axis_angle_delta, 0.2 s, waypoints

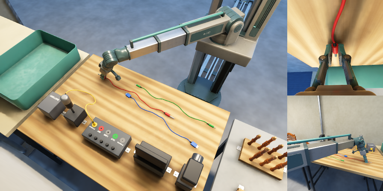R 642 -562 23, -3 -42 -91, 100 -7 0, 13. Base. Camera 1201 61 954, -49 -28 -83, -49 87 -1

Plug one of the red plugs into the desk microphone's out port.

position: 0.6 0.2 2.4; rotation: 0.00 0.00 1.00 10.5; gripper: 0.0
base: 0.0 0.0 0.0
